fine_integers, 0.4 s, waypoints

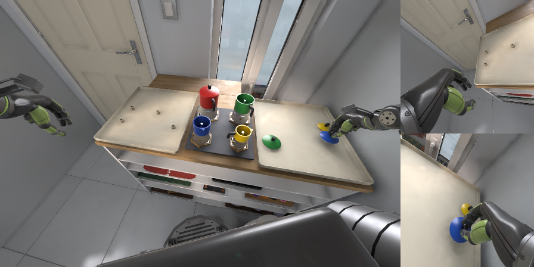R 334 -649 62, 0 0 -100, 81 -58 0, 9, tips 15 34 124, 23 58 125, 6 56 125, -10 40 62, -21 40 56. L 445 333 205, 1 -1 -100, -99 -17 -1, 31, tips 16 -24 124, 23 -69 125, 6 -70 125, -10 -40 66, -21 -39 59. Base. Camera 95 -17 501, 62 -13 -77, -20 -98 0
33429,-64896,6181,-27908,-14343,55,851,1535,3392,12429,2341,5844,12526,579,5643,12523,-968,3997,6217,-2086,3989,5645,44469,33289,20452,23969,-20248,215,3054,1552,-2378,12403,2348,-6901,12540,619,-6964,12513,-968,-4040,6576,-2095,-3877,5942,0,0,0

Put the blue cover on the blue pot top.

35103,-57483,9751,-26926,-16136,42,0,1608,4171,12234,2254,5399,12360,613,5329,12397,-965,3991,5788,-2117,4086,5317,44478,33329,20469,23962,-20246,228,3036,1550,-2390,12403,2349,-6895,12542,616,-6955,12512,-976,-4004,6532,-2063,-3879,5942,0,2,2
